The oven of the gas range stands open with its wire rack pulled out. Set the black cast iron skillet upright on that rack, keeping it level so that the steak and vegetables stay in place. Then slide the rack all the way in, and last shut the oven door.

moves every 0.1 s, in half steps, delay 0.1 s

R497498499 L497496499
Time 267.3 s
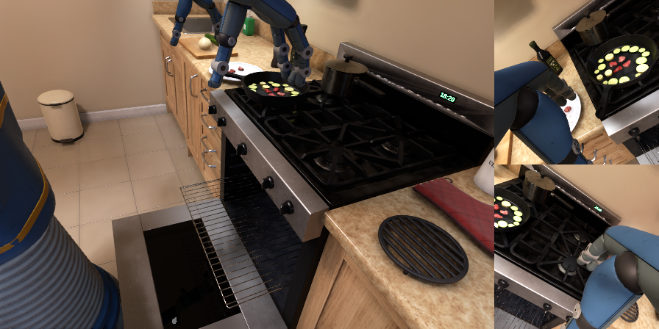C537 R508565415500600500590500543154t526483696i537667699m507668700r478668694e427471305 L454582550500600500410500457154t526517696i537333698m507332700r478331694e337460499

Lt511494502i500495498m500498500
Lt559458501i503476489m500486498r499494498
Lt592411479i506455473m500464493r498481493
Lt578373447i509448462m501437473r494454477
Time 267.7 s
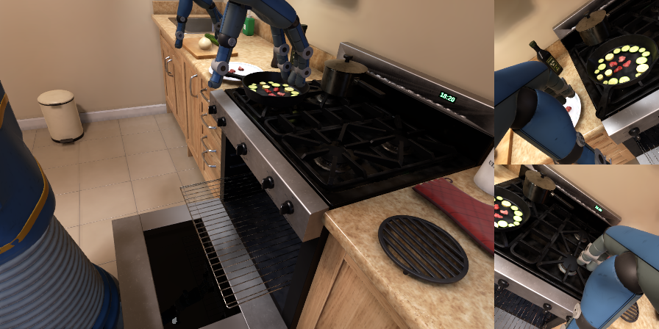C537 R508565415500600500590500543154t526483696i537667699m507668700r478668694e427471305 L454582550500600500410500457147t568493700i539319693m507322699r477327692e337460499

Lt514367427i506465471m501444467r494455474
Lt470406444m501467475r494465473
Lt470458476i501491491m500488488r497486487
Lt485489496i501499498m500497497
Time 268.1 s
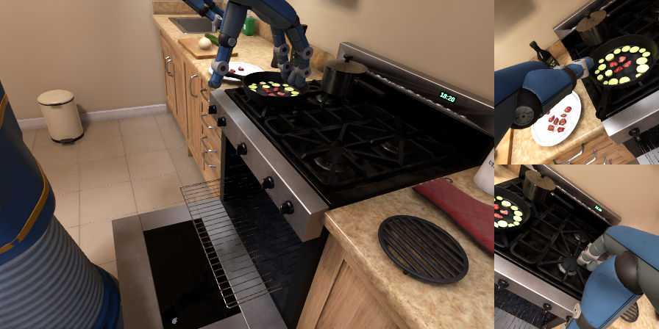C537 R508565415500600500590500543154t526483696i537667699m507668700r478668694e427471305 L454582550500600500410500457048t605343623i545280665m508258666r470275662e337460499

Lt499500500i499525513m500517513r501507506
Lt503504503i496564517m500557527r503536521
Lt506506504i496580501m500585517r505572519
Lt503503503i498559487m501575499r505573504
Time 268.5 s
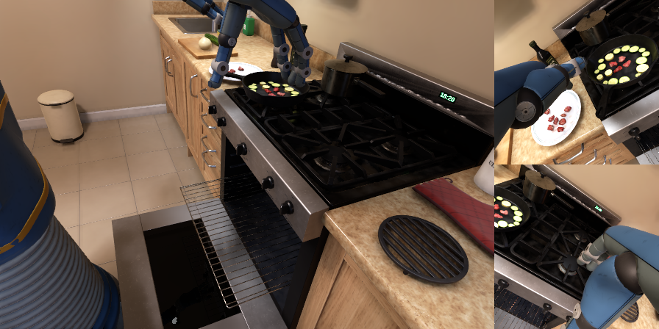C537 R508565415500600500590500543154t526483696i537667699m507668700r478668694e427471305 L454582550500600500410500457018t600341623i544312681m508282682r471287670e337460499

Lt507508505m501542491r503553490
Lt501501500m500516496r501526492
Lt502503501m500509495r500512496
Lm500506496r500506497
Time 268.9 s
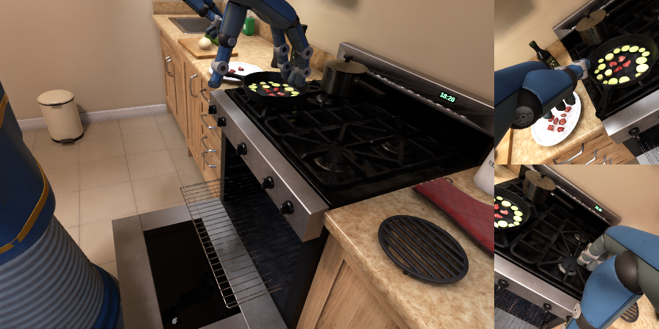C537 R508565415500600500590500543154t526483696i537667699m507668700r478668694e427471305 L454582550500600500410500457000t606347627i541371668m509360681r476369672e337460499

R497502499 L499504498
R496516498e511524510 L499518498e516528507
R496534498e511542510 L496536498e516546507
R498548497e511556510 L496546498e513558506
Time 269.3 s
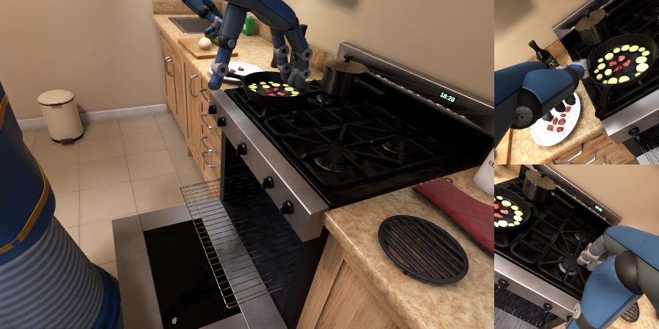C537 R508566415500600500590500543154t526483696i537667699m507668700r478668694e427471305 L454583550500600500410500457000t606348627i541371668m509364678r476373669e338460499

R499544498e511556510 L497542499e510558505
R497528499e511544510 L499528498e510546505
R497510499
L497498499
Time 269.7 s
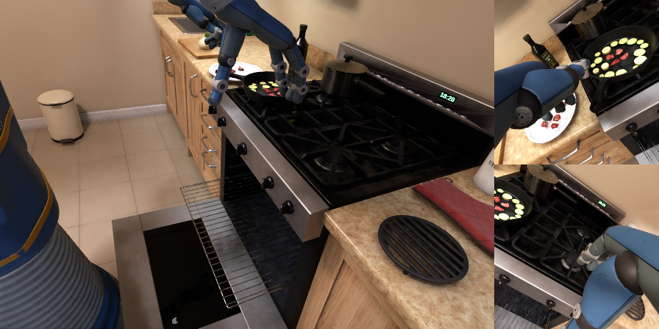C537 R508575415500600500590500543154t526483696i537667699m507668700r478668694e427480305 L454592550500600500410500457000t606348627i541371668m509364678r476373669e337469499

hold
hold
hold
hold
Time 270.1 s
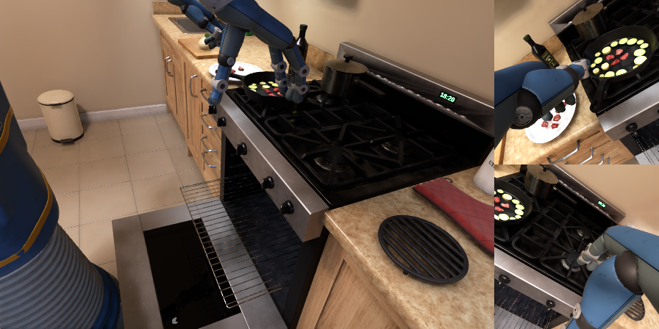C537 R508575415500600500590500543154t526483696i537667699m507668700r478668694e427481305 L454592550500600500410500457000t606348627i541371668m509364678r476373669e337470499

L499496498
L504496495501500497500
L520494490500500493500
L538494485500502488500
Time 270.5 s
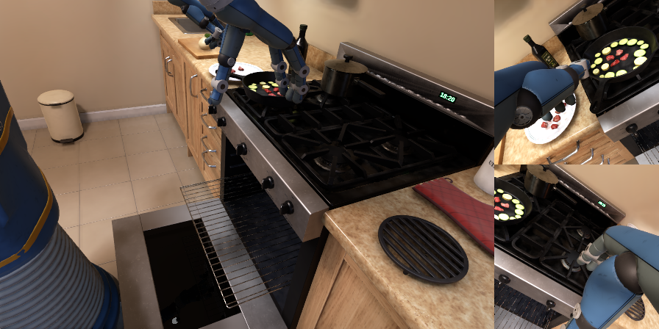C537 R508575415500600500590500543154t526483696i537667699m507668700r478668694e427481305 L455592550501600500410501457000t606348627i541371668m509364678r476373669e337470499

L558492480499502484500e535520511
L577490475499502479500e541524509
L592486470499502472500e546528509
L603482468499500468500
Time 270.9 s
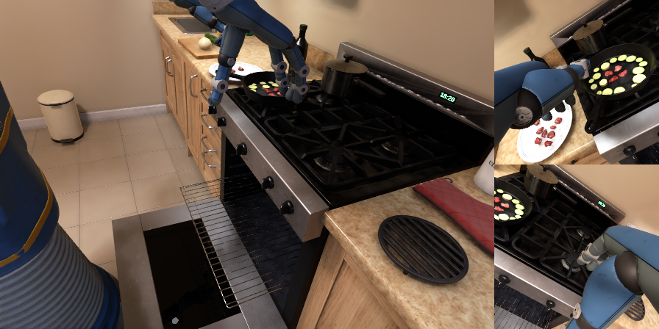C537 R508575415500600500590500543154t526483696i537667699m507668700r478668694e427481305 L468591546511599499410510458000t606348627i541371668m509364678r476373669e341471499

L608478470499496465500
L612476472500492462500
L611476477502488461500e558542518
L605478486502482461500e559548519
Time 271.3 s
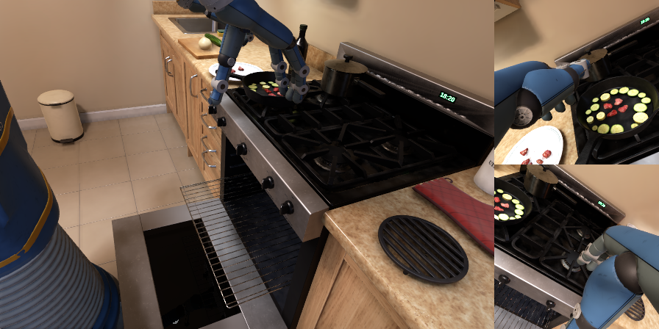C537 R508575415500600500590500543154t526483696i537667699m507668700r478668694e427481305 L489587541532595499415528456000t606348627i541371668m509364678r476373669e348476500

L595480497501476464500e559552522
L581488505500472467500e560556524
L568498514502468470500e561560525
L549508521501464476500e559562527
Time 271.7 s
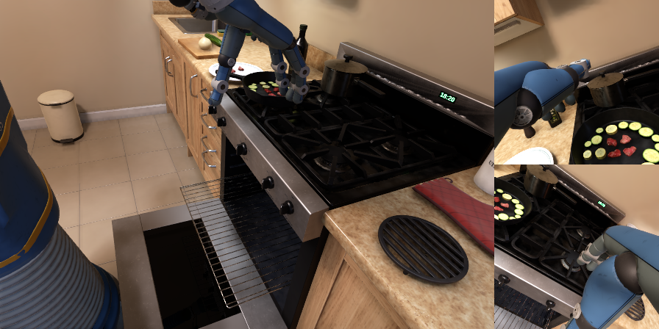C537 R508575415500600500590500543154t526483696i537667699m507668700r478668694e427481305 L507584540548587505428543445000t606348627i541371668m509364678r476373669e357483501

L529524527501460483500e558564525
L511536529499460491500e556564521
L494550528498460497500e555564515
L479558523498460504500e552562512
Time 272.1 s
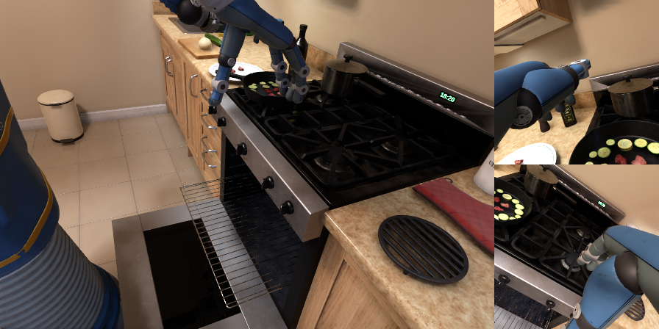C537 R508575415500600500590500543154t526483696i537667699m507668700r478668694e427481305 L514589546555581520452550428000t606348627i542371668m509364678r476373669e366491504

L466564517498460508500e549558510
L457566511496464512500e545556507
L454566505495468515500e539552506
L453562501495472518500e535548504
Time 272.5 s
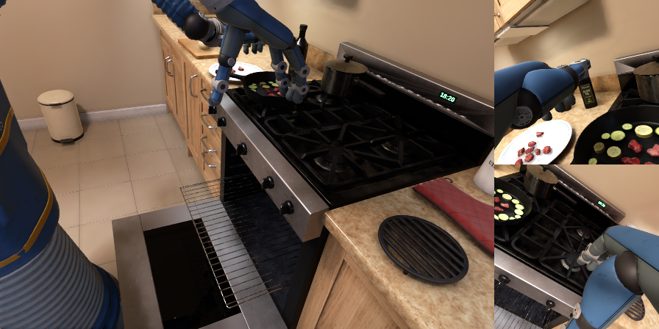C537 R508575415500600500590500543154t526483696i537667699m507668700r478668694e427481304 L508601550544584531470547417000t606348627i541371668m509364678r476373669e373499505

L456554497495478518500e531542504
L461542494495482515500e525536503
L466532495496486512500e521532503
L478518495498492508500
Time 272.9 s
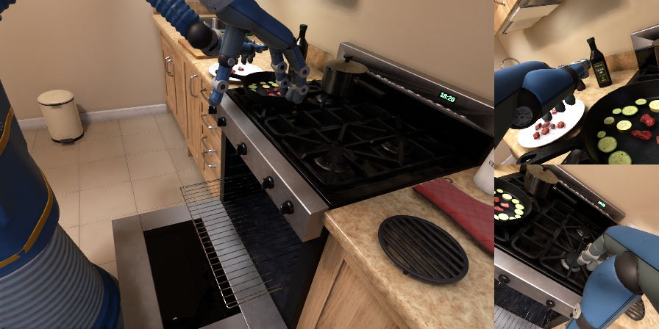C537 R508575415500600500590500543154t526483696i537667699m507668700r478668694e427481304 L500611549531589534478541412000t606348627i541371668m509364678r476373669e377505506

L486508497
hold
hold
hold
hold
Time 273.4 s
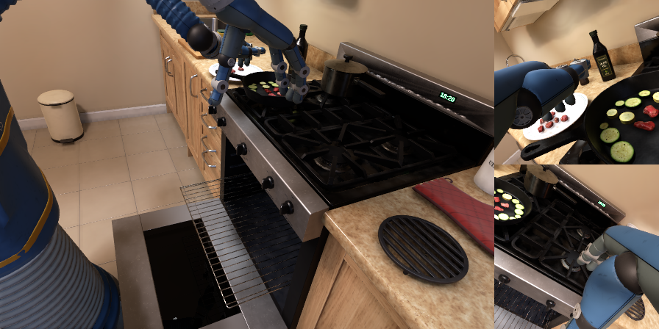C537 R508575415500600500590500543154t526483696i537667699m507668700r478668694e427481304 L498613549528590534479540411000t606348627i542371668m509364678r476373669e378506506

hold
L496494500
hold
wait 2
L494500502i499504498m500504498r501505498
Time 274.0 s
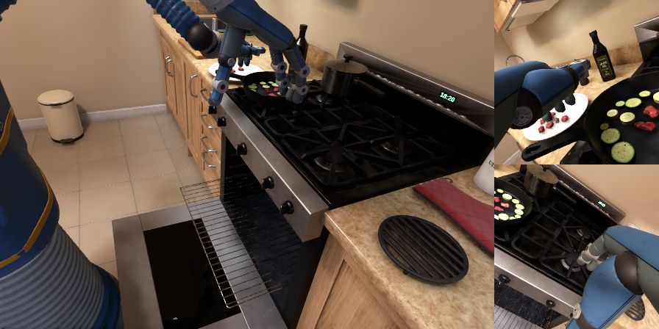C537 R508575415500600500590500543154t526483696i537667699m507668700r478668694e427481304 L497613549528590534479540411000t606348627i542371668m509364678r476373669e378506506

L490514504500498500500i499520489m500523488r502522488
L484530505i499520489m500523488r501521488
L482548505500498500500i500505497m500506497r500506496
L483556503t499499499i500504497m500504497r500504497
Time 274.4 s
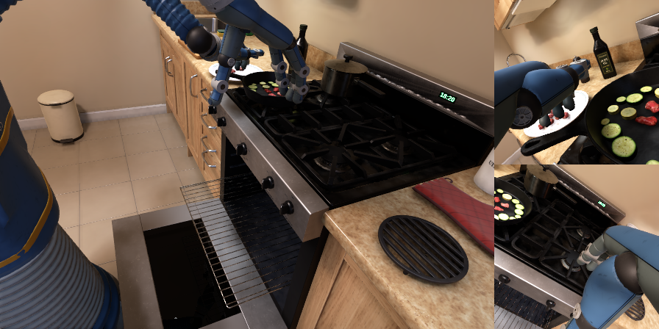C537 R508575415500600500590500543154t526483696i537667699m507668700r478668694e427481305 L496616549527590534479540411000t606348627i540388658m509384667r478392659e378507506

L489558502t497498499i500504497m500505497r500504497
L493556500t494497499i500505497m500505497r500505497
L495548496t493497499i500504497m500505496r500504497
L495536492t503502500i500502499m500502498
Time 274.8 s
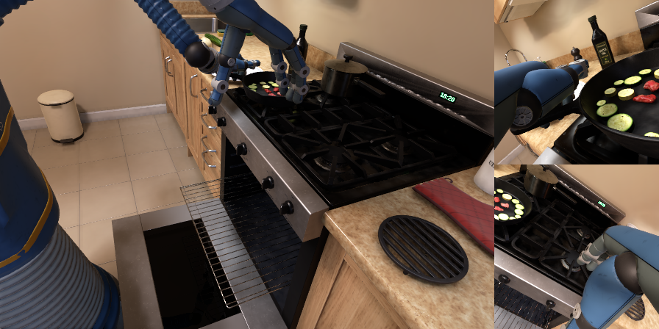C537 R508575415500600500590500543154t526483696i537667699m507668700r478668694e427481304 L494628550527590535480540411000t602346626i540392655m509389664r477397656e382512507

L493520485
L492506484
L494500487
hold
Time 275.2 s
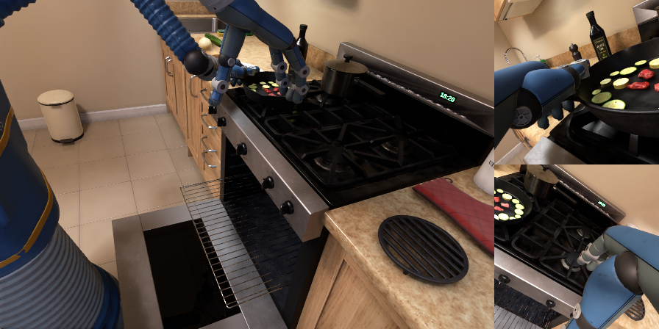C537 R508575415500600500590500543154t526483696i537667699m507668700r478668694e427481304 L494632547527590535480541411000t606348627i540394654m509391662r477399654e384515506

hold
hold
L496496500
Li499511487m500513486r501512486
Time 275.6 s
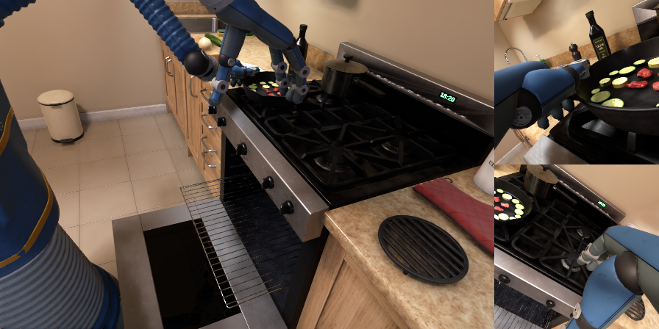C537 R508575415500600500590500543154t526483696i537667699m507668700r478668694e427481305 L494632547527590535480540411000t606348627i540394654m509391662r477399654e384515505

L496496500i499513485m500515483r501513483
L498498504i500512484m500513483r500512483
L497500507i500510484m500511482r500510483
L498504508i500510484m500511482r500510482
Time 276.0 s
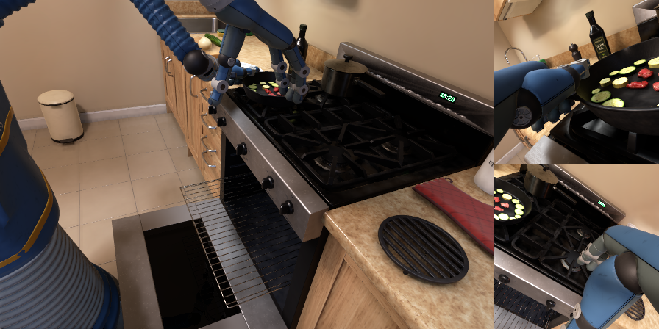C537 R508575415500600500590500543154t526483696i537667699m507668700r478668694e427481304 L494632547527590535480540411000t606348627i540408636m509407643r478414634e384514506

L498506508i500510483m500511481r500502498
L500508507i500500499m500510480r500496508
L499506506i500500501m500500501r500499500
Lt498498500i501500500m500500501r499500499
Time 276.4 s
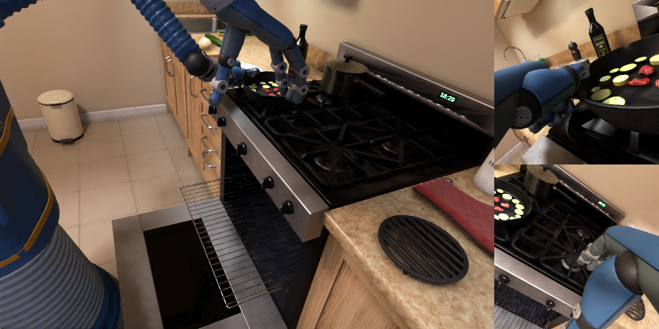C537 R508575415500600500590500543154t526483696i537667699m507668700r478668694e427481304 L494634548527590534480540411000t606348627i540417622m509421617r479417630e384516506

L497504502t495497500i500500499m500499500
Lt492496499i500500499m500500499r500501498
Li500500498m500500499r500501498
L498502501t498499500m500500499r500501498
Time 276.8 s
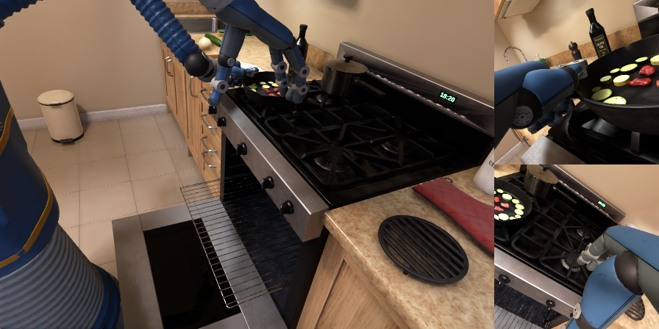C537 R508575415500600500590500543154t526483696i537667699m507668700r478668694e427481305 L494634549527590535480540411000t600345626i540417622m509420621r478419625e384516507

Lt505503501i500501498m500501497r500501498
Lt507504501i500501498
Li500501498m500500497r500501498
Li500501498m500500497r500501498
Li500501498r500501498
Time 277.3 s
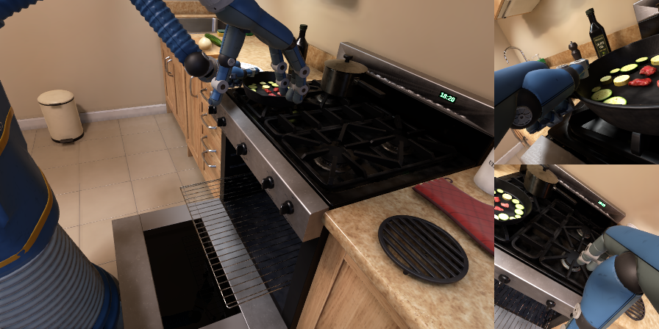C537 R508575415500600500590500543154t526483696i537667699m507668700r478668694e427481305 L494634549527590534480540411000t605347626i540417619m509420618r478420623e384516507

L499500498500498500500i499505500m501505499r501505500
Li499504499r501502495
Lm500505499r501502494
L498502497m500504498r501502494
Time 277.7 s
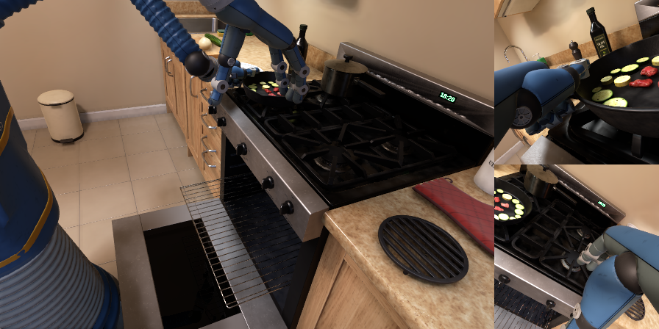C537 R508575415500600500590500543154t526483696i537667699m507668700r478668694e427481305 L494634549527590534481540410000t606348627i540420618m509423616r479423622e384516507

Lm500504497r501501495
Lm500503497r501501495
Lm500503497r501502496
hold
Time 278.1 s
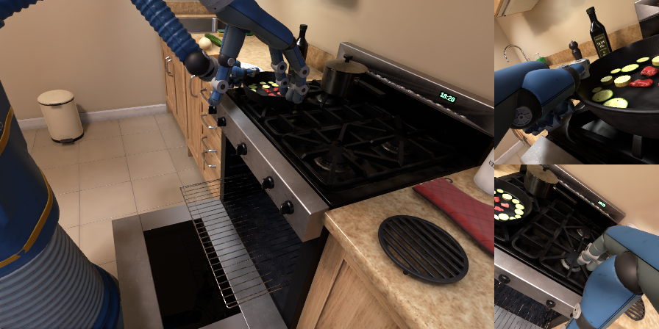C537 R508575415500600500590500543154t526483696i537667699m507668700r478668694e427481305 L494634549527590534480539410000t606348627i539421617m509429613r480424613e384516507

hold
hold
L501496497500500496500m500503496r500500499
L502490496497498488500r500501498
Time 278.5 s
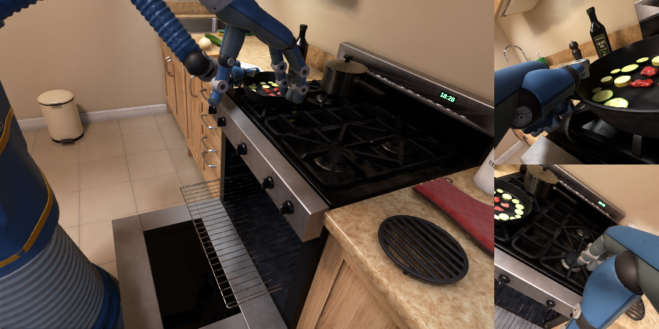C537 R508575415500600500590500543154t526483696i537667699m507668700r478668694e427481305 L494634549527590534481540410000t606348627i539421617m509431610r481426610e384516507

L506484498494496483500m500502496r501501498
L506478498494496480500m500502496r501501498
L507474500493496478500
L504476500r500500499
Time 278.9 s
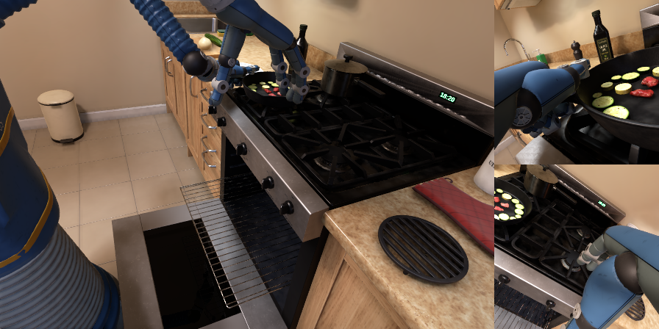C537 R508575415500600500590500543154t526483696i537667699m507668700r478668694e427481304 L496633548536588531485538409000t606348627i539423619m509435604r482427608e383516509

L493498500500500504500
Lm500501499
hold
R497498499
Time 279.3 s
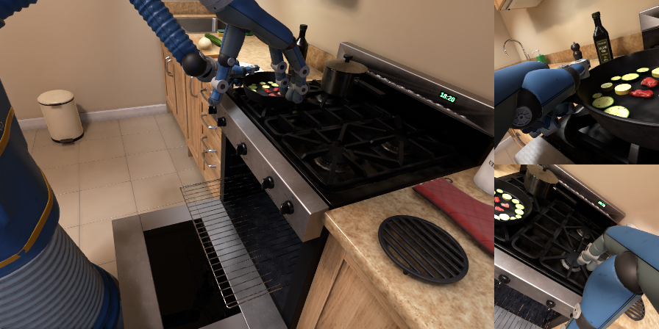C537 R508575415500600500590500543154t526483696i537667699m507668700r478668694e427481304 L496633548536588531485539409000t606348627i539423619m509435603r482427607e383516509

Lr500500499
L497492499r501500498
L500486500496498493500
L501480502494496487500
L504472502492496484500
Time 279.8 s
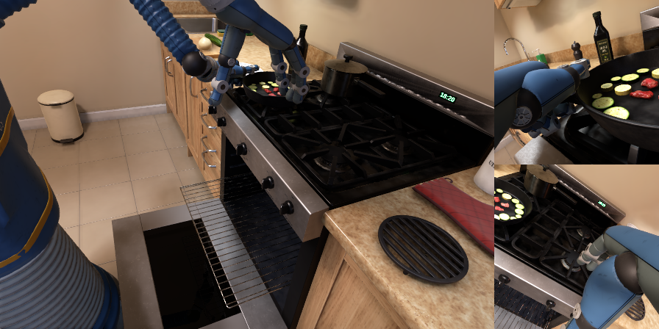C537 R508575415500600500590500543154t526483696i537667699m507668700r478668694e427481304 L496633548537588531486538409000t606348627i539423619m509436603r482427606e383515509

L503468501492496484500
L501460502491496486500m500499501
L500454500493496488500
L500446500m500499500
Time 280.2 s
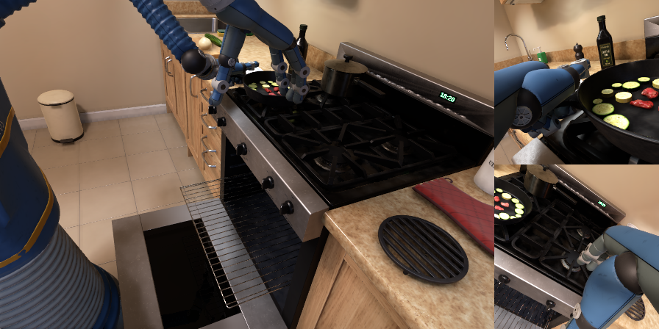C537 R508575415500600500590500543154t526483696i537667699m507668700r478668694e427481304 L497630548541586529489537408000t606348627i538425623m509436603r482427606e381514510

L496434498m500499498
L496434498
L495440496m500498496
L498458497
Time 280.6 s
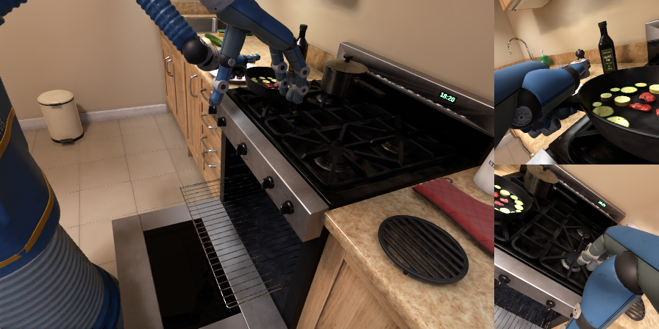C537 R508575415500600500590500543154t526483696i537667699m507668700r478668694e427481304 L497622549538587530489537408000t606348627i538425627m509436604r482427606e379510509

L496474498491500475500r500500498
hold
L497484499492500476500
L497482499491500478500
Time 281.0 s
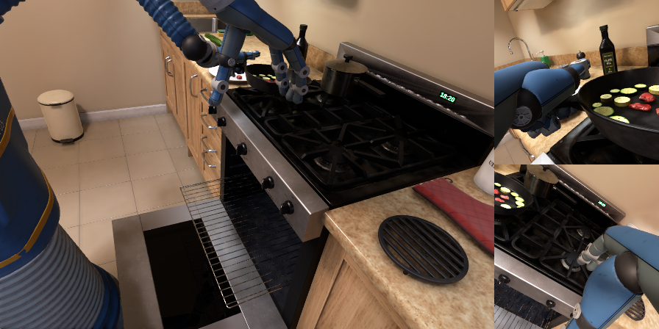C537 R508575415500600500590500543154t526483696i537667699m507668700r478668694e427481304 L497620549540587530490536407000t606348627i538425627m509436603r482427604e378508509

L498482497490500476500
L497482499490500473500
L497482499490500473500
hold
